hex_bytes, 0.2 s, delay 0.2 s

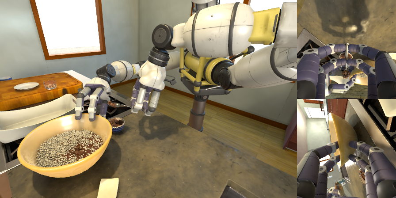R -256 366 545, -3 38 -93, 4 93 38, 26, tips 29 -30 234, 29 22 234, -29 20 234, -29 -25 234. L -37 347 610, -31 95 3, 13 7 -99, 5, tips 29 16 210, 29 -14 211, -29 -12 210, -29 13 210. Camera 466, 1 43 90, 100 -3 0

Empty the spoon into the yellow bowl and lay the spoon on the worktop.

7FE7FF8038007FF800F1E8008008008008008008008008008008008007C4917791876816967FFF800800800800800800800800800800800800
